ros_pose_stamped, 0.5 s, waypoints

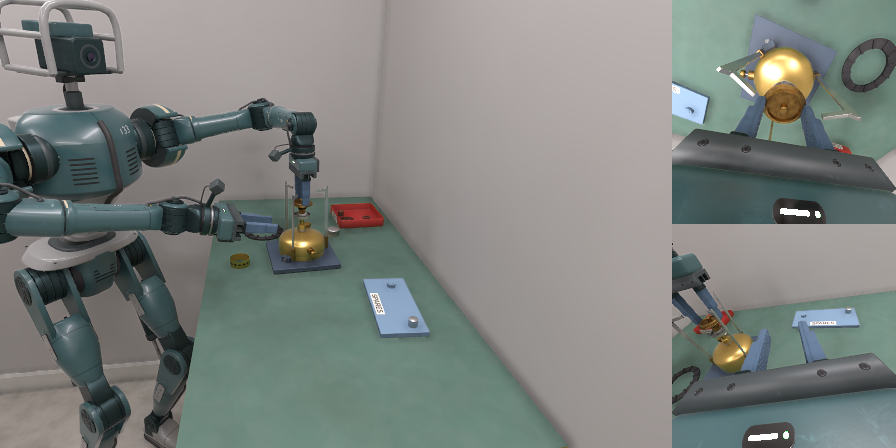R 561 97 203, 58 79 -21, 81 -59 0, 40. L 487 333 185, 0 0 -100, -80 60 0, 51. Base. Camera 1155 -615 590, -47 80 -38, 86 52 4
right_pose: {position: {x: 0.5609, y: 0.0974, z: 0.2027}, orientation: {x: -0.692, y: -0.351, z: -0.562, w: 0.285}}
right_gripper: {position: 0.0398}
left_pose: {position: {x: 0.4871, y: 0.3330, z: 0.1849}, orientation: {x: -0.447, y: 0.895, z: 0.002, w: 0.002}}
left_gripper: {position: 0.0507}
base: {forward: 0.0000, left: 0.0000, turn_left: 0.000}

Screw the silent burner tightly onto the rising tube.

right_pose: {position: {x: 0.5610, y: 0.0974, z: 0.2022}, orientation: {x: -0.694, y: -0.350, z: -0.562, w: 0.283}}
left_pose: {position: {x: 0.4874, y: 0.3328, z: 0.1853}, orientation: {x: -0.405, y: 0.914, z: 0.002, w: 0.002}}
left_gripper: {position: 0.0398}
base: {forward: 0.0002, left: -0.0003, turn_left: 0.000}
